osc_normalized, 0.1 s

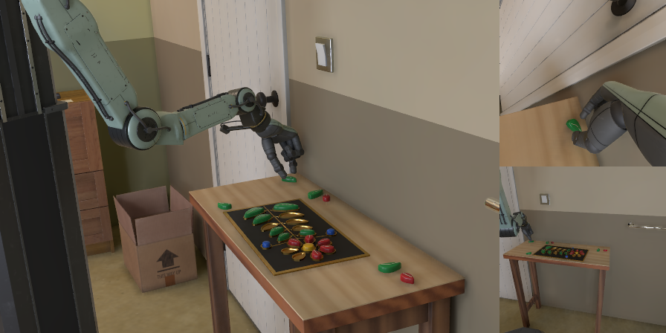R 207 645 32, 34 0 -94, -1 100 0, 17, tips 20 31 148, 21 81 150, 8 53 90, -14 49 79. Base. Camera 1219 -773 575, -60 74 -29, 79 61 -7

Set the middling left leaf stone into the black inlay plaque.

[-0.001, -0.003, -0.025, 0.000, 0.000, 0.000, 0.70, 0.000, 0.000, 0.000, 0.000, 0.000, 0.000, 0.000, 0.000, 0.000, 0.000, 0.000, 0.000, 0.000, 0.000, 0.000]
